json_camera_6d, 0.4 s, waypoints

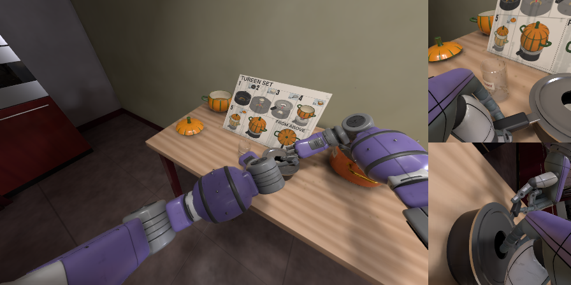R 322 52 595, -15 27 95, -93 30 -23, 43, tips 15 7 124, 15 87 125, 6 43 74, -10 41 66. L 162 104 551, 38 53 76, 42 63 -65, 5, tips 16 -34 124, 16 -62 125, 7 -45 62, -10 -43 56. Base. Head 5 43. Camera 507, 0 -74 -68
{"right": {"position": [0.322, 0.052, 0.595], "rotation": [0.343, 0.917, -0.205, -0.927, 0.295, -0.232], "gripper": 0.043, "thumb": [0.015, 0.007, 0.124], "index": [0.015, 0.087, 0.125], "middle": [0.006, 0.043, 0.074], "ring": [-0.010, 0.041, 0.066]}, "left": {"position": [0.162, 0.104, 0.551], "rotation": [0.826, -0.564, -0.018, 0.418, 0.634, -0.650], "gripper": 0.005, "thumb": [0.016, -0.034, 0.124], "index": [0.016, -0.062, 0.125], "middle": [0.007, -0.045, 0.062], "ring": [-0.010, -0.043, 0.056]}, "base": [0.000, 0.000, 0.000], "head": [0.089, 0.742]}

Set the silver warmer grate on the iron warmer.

{"right": {"position": [0.322, 0.050, 0.593], "rotation": [0.343, 0.917, -0.204, -0.927, 0.295, -0.232], "gripper": 0.043, "thumb": [0.015, 0.007, 0.124], "index": [0.015, 0.087, 0.125], "middle": [0.006, 0.043, 0.074], "ring": [-0.010, 0.041, 0.065]}, "left": {"position": [0.162, 0.104, 0.552], "rotation": [0.829, -0.559, -0.012, 0.417, 0.634, -0.651], "gripper": 0.000, "thumb": [0.019, -0.066, 0.110], "index": [0.022, -0.029, 0.109], "middle": [0.007, -0.045, 0.062], "ring": [-0.010, -0.043, 0.056]}, "base": [0.000, 0.000, 0.000], "head": [0.089, 0.742]}
